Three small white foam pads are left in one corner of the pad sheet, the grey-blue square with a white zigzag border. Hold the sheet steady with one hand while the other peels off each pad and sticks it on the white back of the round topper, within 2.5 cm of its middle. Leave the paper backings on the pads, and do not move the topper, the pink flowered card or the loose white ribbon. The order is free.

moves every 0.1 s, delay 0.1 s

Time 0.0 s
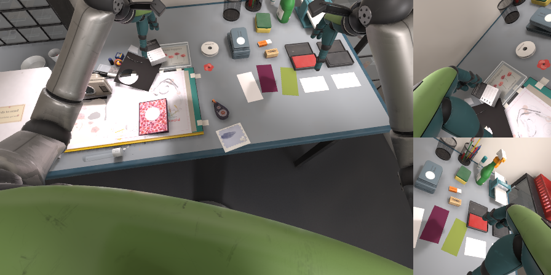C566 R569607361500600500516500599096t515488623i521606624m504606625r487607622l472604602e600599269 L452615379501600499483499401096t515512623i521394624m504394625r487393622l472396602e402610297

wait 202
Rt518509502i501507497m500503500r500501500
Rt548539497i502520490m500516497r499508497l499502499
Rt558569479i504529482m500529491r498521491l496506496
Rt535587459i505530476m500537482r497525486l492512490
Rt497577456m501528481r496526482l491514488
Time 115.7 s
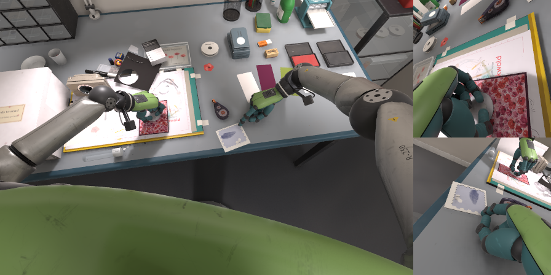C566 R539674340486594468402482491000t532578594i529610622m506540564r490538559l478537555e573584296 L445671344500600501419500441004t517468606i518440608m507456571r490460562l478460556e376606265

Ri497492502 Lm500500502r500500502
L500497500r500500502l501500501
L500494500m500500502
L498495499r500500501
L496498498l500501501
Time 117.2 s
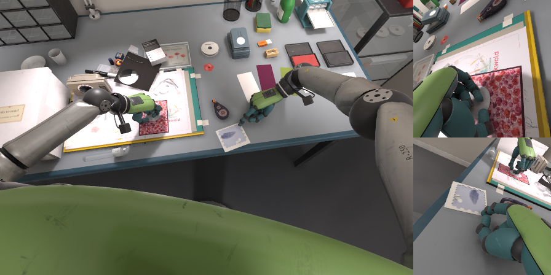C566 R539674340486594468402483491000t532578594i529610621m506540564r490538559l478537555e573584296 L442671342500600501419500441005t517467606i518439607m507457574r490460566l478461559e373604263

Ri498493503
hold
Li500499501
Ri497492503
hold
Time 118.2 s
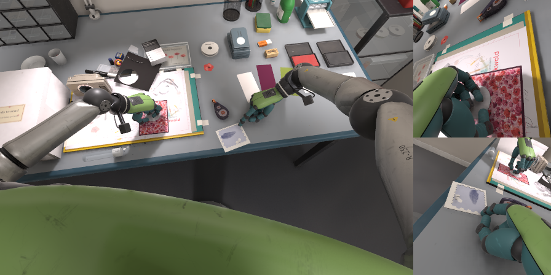C566 R539674340486594468402482491000t532578594i529610622m506540564r490538559l478537555e573584296 L442671342500600501419500441005t517467606i518439607m507457574r490460566l478461559e373604263

hold
hold
hold
Li499498501
Ri497492503
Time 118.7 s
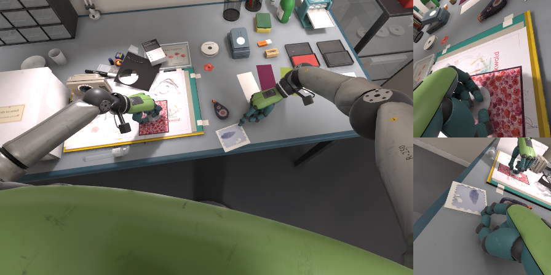C566 R539674340486594468402483491000t532578594i529610621m506540564r490538559l478537555e573584296 L442671342500600501419500441005t517467606i518439608m507457574r490460566l478461559e373604263

L500497500
L501490500t500503500i499495501
L505481499500498500500t500508501i499491500
L511476498500496500500t500502500i500499499
L517479496500490500500t500505500i500496499
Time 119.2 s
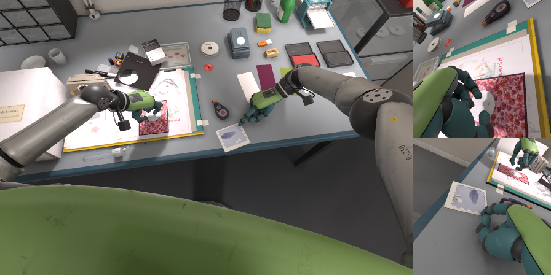C566 R539674340486594468402482491000t532578594i529610621m506540564r490538559l478537555e573584296 L444665342500600501421500439013t517472607i517432609m507456574r490460566l478461559e372603263

L522483495501484500500t499509500i499493499
L531486492501482500500t498512503i498486503
L536489491501482500500t497516511i498486510
L530493494501481500500
Ri496492502 L522497496501481500500t498507506i500495505
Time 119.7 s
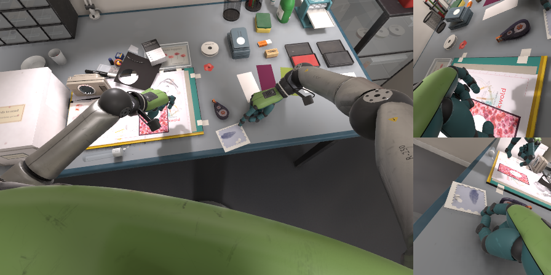C566 R539674340486594468402482491000t532578594i529610622m506540564r490538559l478537555e573584296 L459657338500600502443501418036t515488614i515417615m507456574r490460566l478461559e383614259

L522500495501482500500
L527501493501482500500t500501500
L530502493501482500500t501500500
L532501493501481500500
R501505500 L532501492501481500500
